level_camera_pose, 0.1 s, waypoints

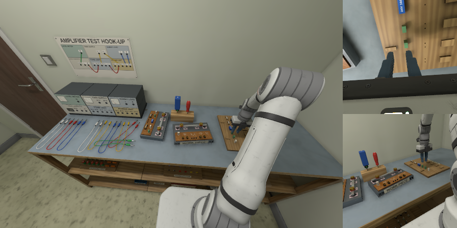R 439 622 493, -1 100 0, 99 1 -14, 23. Base. Camera 717, 0 68 73, 100 0 0
R610655373499600500599501486023 B500500500

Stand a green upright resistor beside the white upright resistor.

R614662373500600500600500490023 B500500499
